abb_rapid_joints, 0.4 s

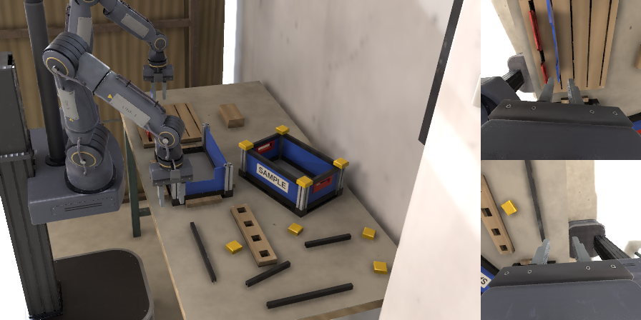R joints 18 -5 -20 119 -21 54 63, 260 -423 147, 0 1 -100, -100 0 0, 45. L joints -56 21 -66 119 0 49 70, 364 248 137, 0 0 -100, 98 -20 0, 26. Torso joints 503. Base. Camera 6 -1636 1086, 29 79 -54, 95 -32 4
T_ROB_R: MoveAbsJ [17.8,-4.6,-20.0,119.5,-21.2,54.4,63.0], vmax, fine, tool0;
T_ROB_R: g_MoveTo 44.7;
T_ROB_L: MoveAbsJ [-55.8,21.1,-66.5,119.0,-0.5,49.0,69.9], vmax, fine, tool0;
T_ROB_L: g_MoveTo 26.2;
Set_torso [502.8];
Set_base [0.0,0.0,0.0];

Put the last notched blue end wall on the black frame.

T_ROB_R: MoveAbsJ [17.8,-4.6,-20.0,119.5,-21.3,54.4,63.0], vmax, fine, tool0;
T_ROB_L: MoveAbsJ [-34.0,26.8,-60.3,120.2,7.4,37.9,61.7], vmax, fine, tool0;
Set_base [-0.1,-0.1,0.0];
